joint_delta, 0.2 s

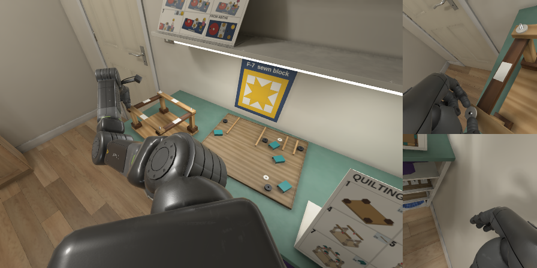R joints 119 101 -112 137 -105 82 -133, 277 -376 204, -25 4 -97, 95 -16 -26, 96, tips 15 -12 123, 21 106 124, 4 106 125, -13 107 122, -28 104 102. L joints -52 38 111 63 39 -73 1, -222 833 155, 0 0 -100, 10 -100 0, 8, tips 18 -30 107, 18 -62 108, 6 -44 67, -10 -41 60, -21 -40 54. Torso joints 365. Base. Head 79 44. Camera 4 82 622, 14 71 -69, 98 -19 0

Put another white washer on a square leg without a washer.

L509494495502498511498497t500499499i501503498m500500500r500500500l500500500 B500500500
